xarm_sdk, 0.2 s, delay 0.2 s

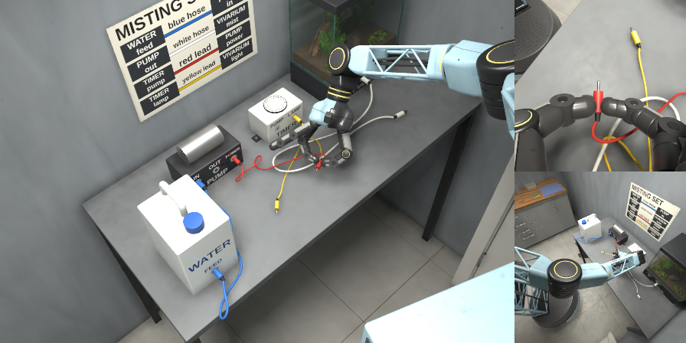R 762 7 58, -41 49 -77, 70 71 7, 4, tips 0 -17 158, 30 126 156, 0 11 160, -30 125 156. Camera -18 392 1106, 61 -17 -78, -36 -93 -8
arm.set_servo_cartesian([762.4, 7.0, 58.4, 174.7, -39.4, 138.7])
arm.set_gripper_position(22)
arm.move_thumb(0.0, -16.7, 158.5)
arm.move_index(30.3, 126.3, 155.5)
arm.move_middle(0.0, 10.5, 160.2)
arm.move_ring(-30.3, 125.2, 156.5)

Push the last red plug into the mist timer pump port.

arm.set_servo_cartesian([772.1, 8.5, 65.5, 173.8, -39.1, 110.6])
arm.set_gripper_position(0)
arm.move_thumb(0.0, -1.8, 149.0)
arm.move_index(30.3, 128.2, 153.6)
arm.move_middle(0.0, -12.2, 144.9)
arm.move_ring(-30.3, 124.4, 156.3)
